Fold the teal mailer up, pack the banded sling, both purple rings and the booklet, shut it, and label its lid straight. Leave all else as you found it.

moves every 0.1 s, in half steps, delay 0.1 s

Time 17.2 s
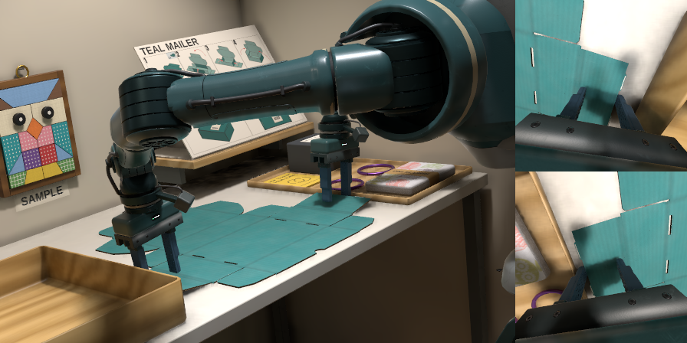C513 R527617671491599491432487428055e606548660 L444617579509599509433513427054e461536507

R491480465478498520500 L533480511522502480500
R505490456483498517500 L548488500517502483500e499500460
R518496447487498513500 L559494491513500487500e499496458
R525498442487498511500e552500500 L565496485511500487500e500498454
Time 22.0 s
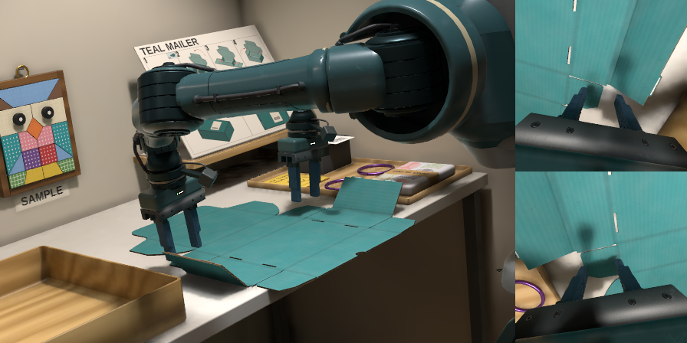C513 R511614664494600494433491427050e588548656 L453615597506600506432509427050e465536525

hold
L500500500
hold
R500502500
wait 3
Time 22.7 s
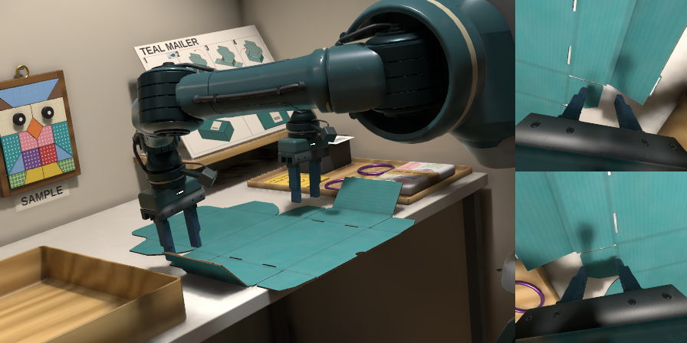C513 R511614664494600494433491427050e588548656 L453615597506600506432509427050e465536525

R508508507 L503510510500502500500
R513518515500502500500 L508518523
R517522519500504500500 L512522529500504500500
R515522517500504500500 L510520527
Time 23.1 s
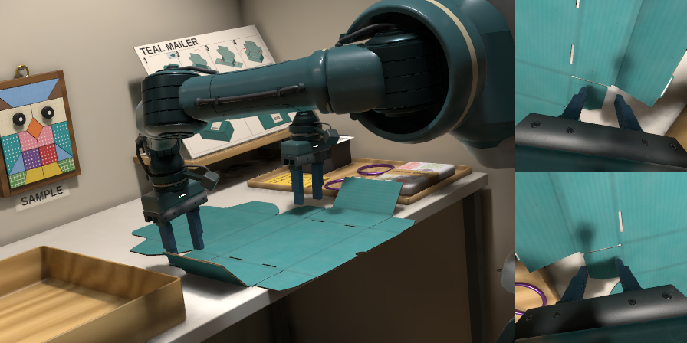C513 R513617666493600494432491427050e590550656 L454618601506600506431509428050e467538529

R509518511 L507518517
R504516502 L502516506e505502512
R500514498 L500516500
R498514498 L500512502
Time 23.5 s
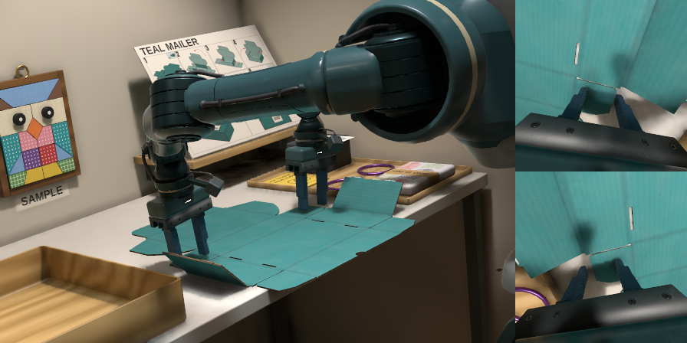C513 R514621667493600494431491428050e591551656 L455621603506600506431509428050e468540532

R494508496 L506508504
R491508491 L509504509
R487506489 L513504513
R485506485 L513504513
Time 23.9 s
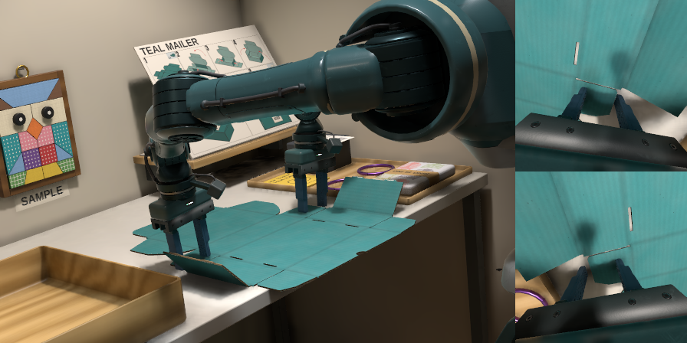C513 R514621667495600495431493428052e590551656 L456622604506600506431508428051e468540533

R487504487 L507502509
R489498487496500504500 L508496507
R487480487489498509500 L508478507509502493500
R487460485483498517500 L511458511515502485500
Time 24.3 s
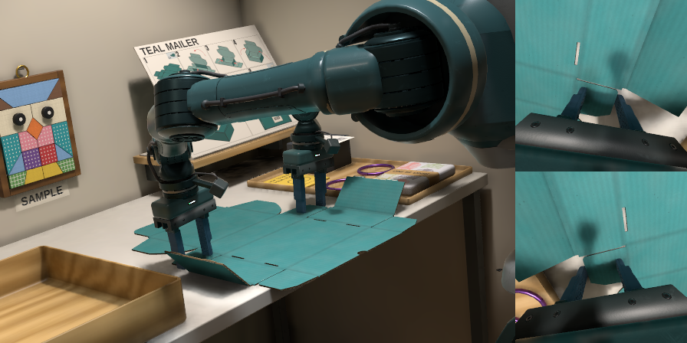C513 R513620666494600493431491429053e590551656 L456621605507600507431509428052e468540533

R485448483478498524500 L515446513524500478500
R483450481472500528500 L517448515528500472500
R480454478470500530500 L521454520528502470500
R476458474474498526495e522500506 L524458524526502474495
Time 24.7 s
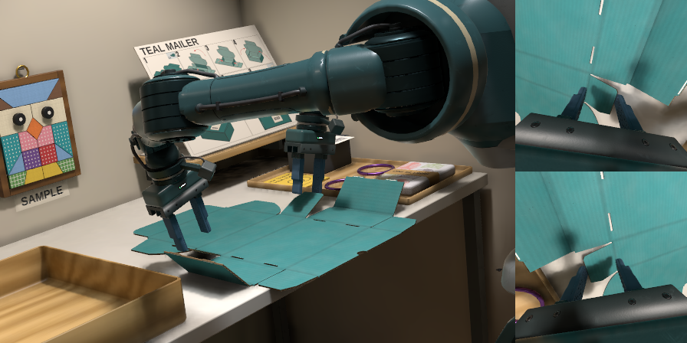C513 R511609664477595477434468432052e597551658 L458610607522595523434532432052e465539524

R470464468483498517500 L530464528517500483500
R465472463491498507491 L536474533509500491492
R461490459 L537490537e508492523
R461510461498500502493 L539508537500502498493
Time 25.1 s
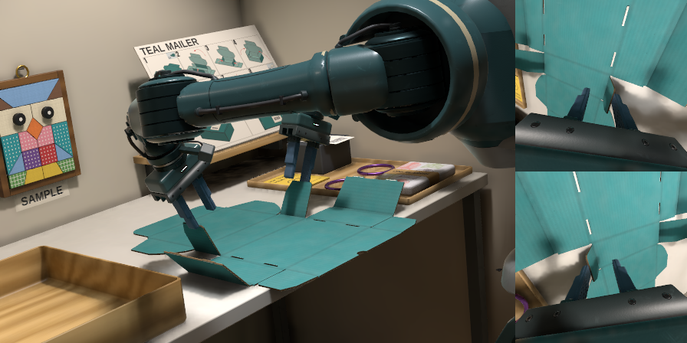C513 R505601658471591471437459434041e595548658 L463602613529591530437542435041e465538525

R463530463 L537526535
R467544465498500500497 L536540533500500498497
R470556470 L532552531
R468550469 L530550530
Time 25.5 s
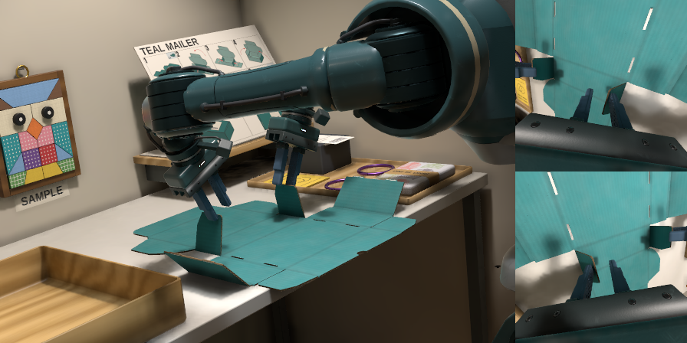C513 R498608651471591470437458435030e589551655 L471608620530591530437542435030e468541532

R470528470 L530530530
R476534474 L526534524
R481544482 L519544520
R487546487 L511544513
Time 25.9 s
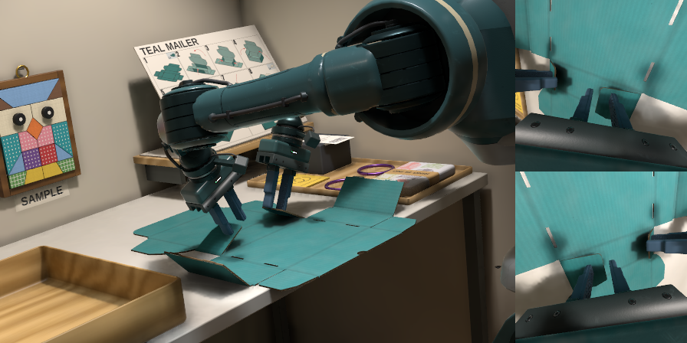C513 R493615646470591470437458435030e584555651 L476616625530591530437542435030e472545537

R494530494 L506530506
R500512498 L500508502
R506488504 L494484494e489484491
R517460513498500500510 L485458485500500498510e480468478
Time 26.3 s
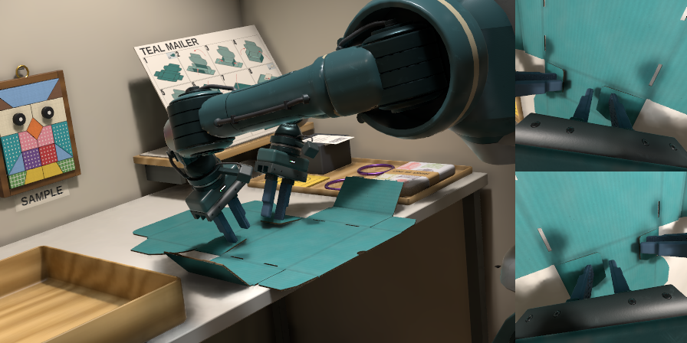C513 R493616646470591470437458435030e583556651 L476617625529591530437542435030e472546538

R530442528e532472527 L470442472
R537444539500500500513e536468525 L463446461500500500511
R541456543e538476521 L457456457
R541464541e539484517 L459462459
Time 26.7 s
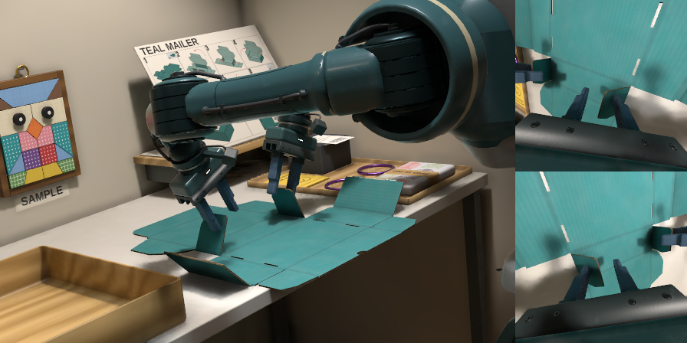C513 R500606653470591470437458435044e591551656 L469606618529591530437542435044e467539530

R526476526e525488510 L474476474
R509492509 L491492489
hold
hold
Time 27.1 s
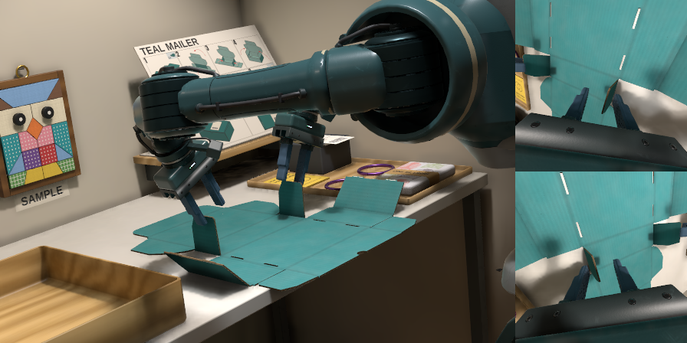C513 R503603656470591470437458435044e594549657 L465603614530591530437542435044e466538526

R500500500
hold
R502502498 L504504498
R515512483 L530516480500500502500
R531522466500500500540 L555530460500500506460
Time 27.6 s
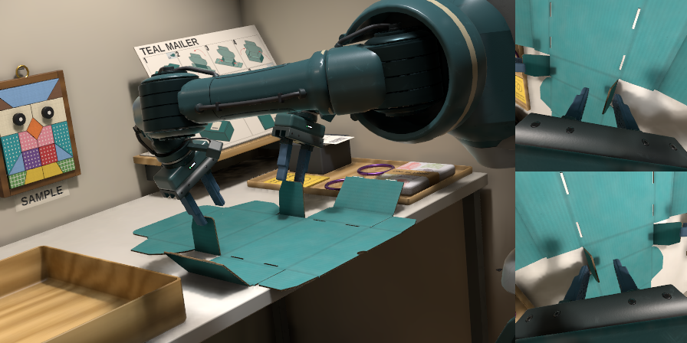C513 R503603656470591470437458435044e595550658 L466604614530591530437542435044e465538524

R537528459502500500540 L570534451501498514460
R536526457504500498540 L574530452500496520460
R526526454513500493535 L578520456500496522467e494470477
R510524451519500487500 L580512456498496522500e496466494
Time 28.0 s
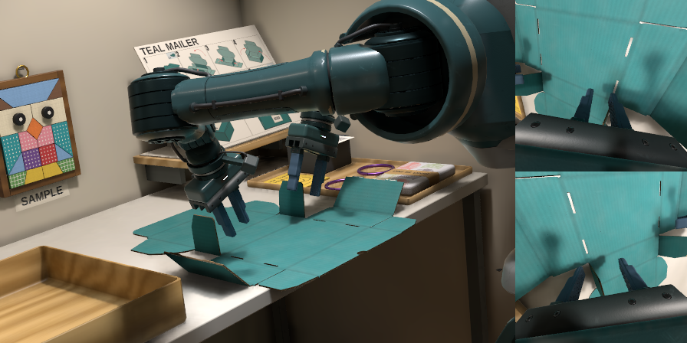C513 R511608647471592472436460434071e602552659 L481610604518593531434535434019e463534516

R494520449523502484500 L582508458498496522500e501472508
R482518450523502484500 L584510458498496522500e504482520
R476514450523500484500 L584506458500496522500e509490533
R478518452523500484500e431488479 L580506456500496524500
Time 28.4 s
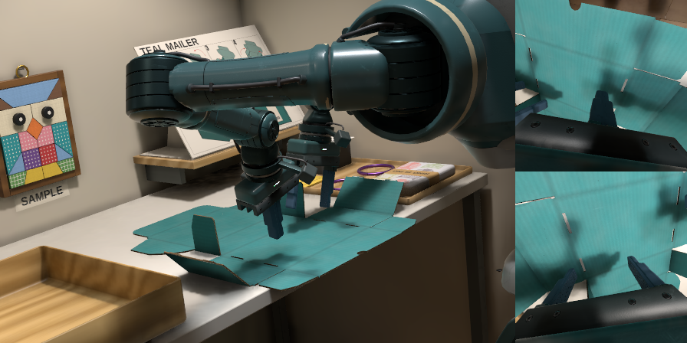C513 R509613637482598489433479429092e592551656 L499612595502595530431523432000e464530520

R483528461523502484500e432498473 L578510452498496524500
R486536471521502486500e442504471 L576514450498496522500
R493536481513500491500 L575516446500496522500
R496524496 L571518445500496522500
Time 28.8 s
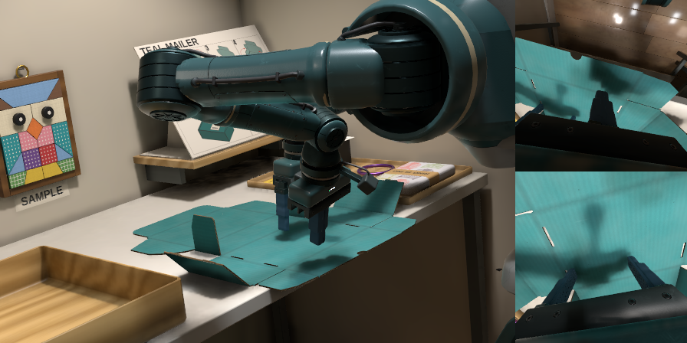C513 R506619629493600505431499428092e580551651 L515614585484594529429510430000e468533532

R500518500 L558536456498496520500
R502518500500500500500 L541556469501496516500
R502520500 L517562489509496517500e541560545
L498558506516498521500
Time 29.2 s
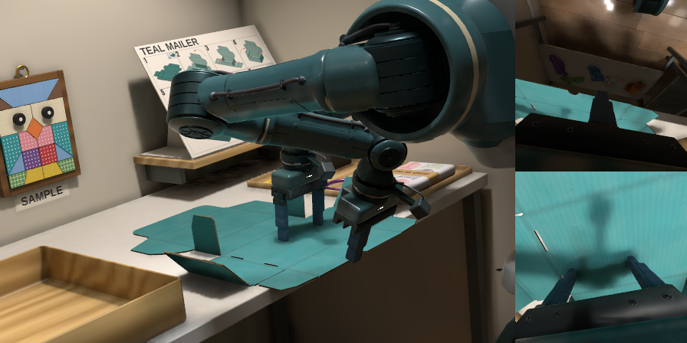C513 R506621629493600507431500428092e579552651 L526623576470591530430501428000e476545544

L478544522522500524500
L470532530522500522500e516542503
L478518520513500513500
L491508507
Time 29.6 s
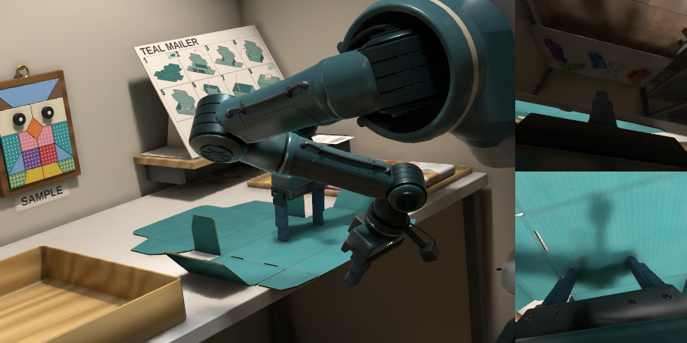C513 R506621629494600507431500428092e579552651 L522631580456579542431500428000e480554547

hold
L498500502500500500500
L500496500
R502524500 L502480498502500498500
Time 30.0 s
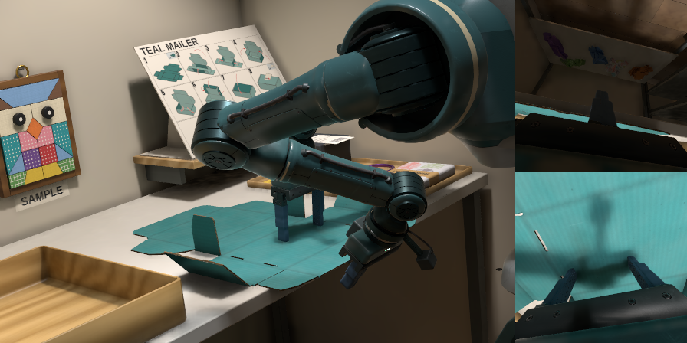C513 R506621629494600507431500428092e579552651 L521631581456579543431500428000e480554547

R502528500 L502462498502500496500
R502532500 L498452502502500496500
R502536500 L491452507504500496500e485464493
L485454513504500496500
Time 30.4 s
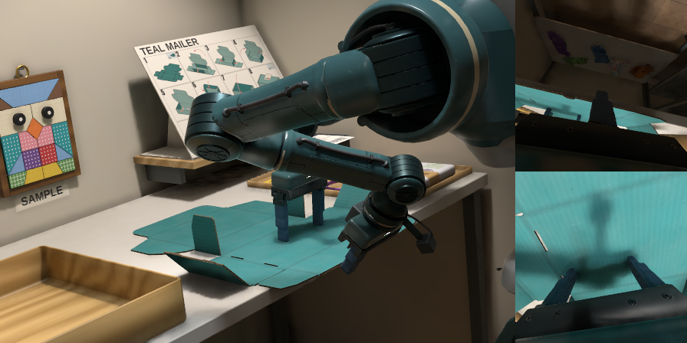C513 R506621629493600507431500428092e579552650 L522622580458579545430504428000e477548545

L478456520504500496500
L472458526504500494500
L469462532504500494500
L465472535503500490500e475458466
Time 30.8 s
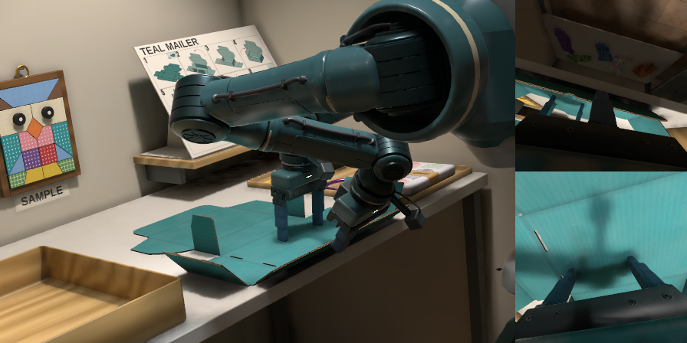C513 R506621629493600507430500428092e579552650 L519615583461579547430508429000e474542542

L463480535499502484500e473458456
L461486537496502480500e474460452
L459490539496502480500e478468454
L459496539498502480500e481478456
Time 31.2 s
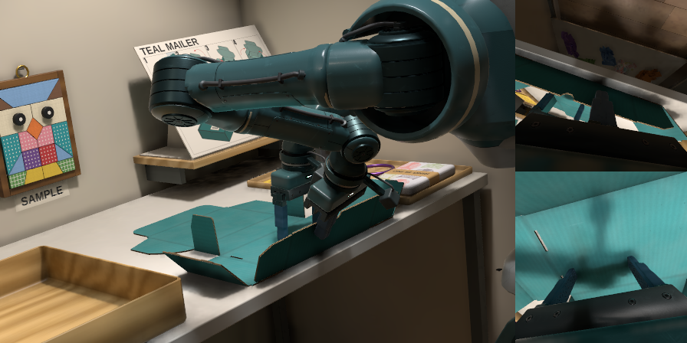C513 R506621629493600507430500428092e579552650 L511611590473585545431516429000e467533531

Re504514496 L459502539498502480500e485482463
L461514537496504480500
L463520535495504482500
L472518528497504486500
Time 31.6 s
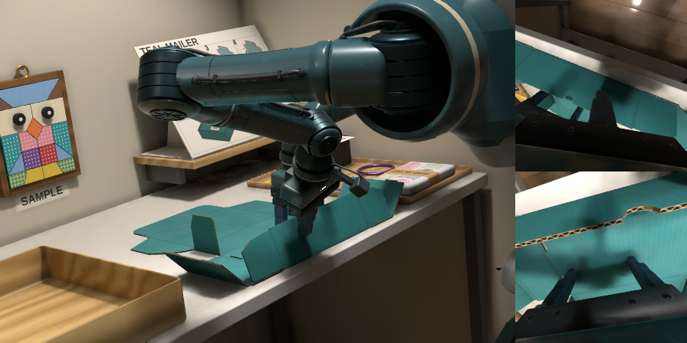C513 R506621629493600507430500428092e579552650 L505612597487589543432524430000e465530525

L480516519499502492500
L485514515498500496500
L485514513496500496500
L487512511
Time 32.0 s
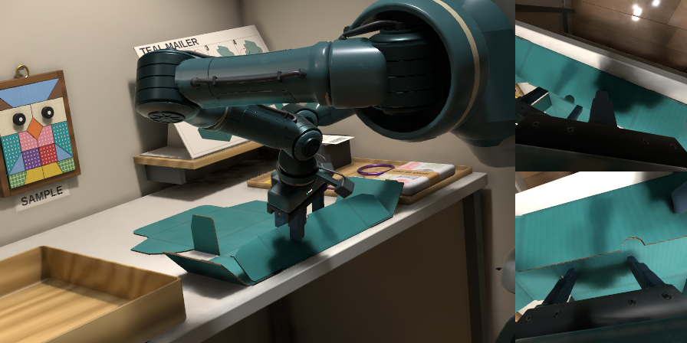C513 R506621629493600507430500428092e579552650 L503614599493591541433526431000e465531524

L491508507500500502500
L507492492505498512500
L524478476508494523500
L537480463508494527500e510500529
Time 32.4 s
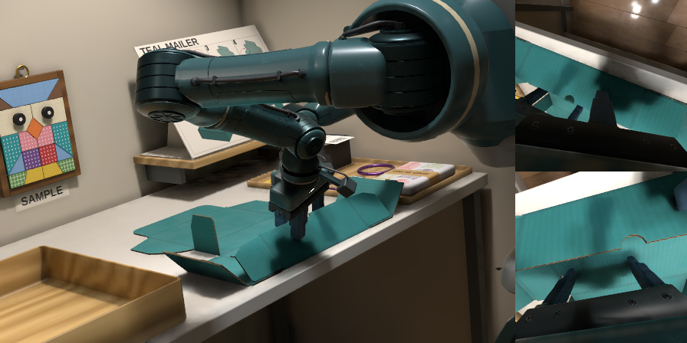C513 R506621629493600507430500428092e579552650 L505612596485589543432522430000e465531525

L543492459508494529500e516512547
L545508457508494529500e525528560
L542518457506496525500
L521516462498500506500
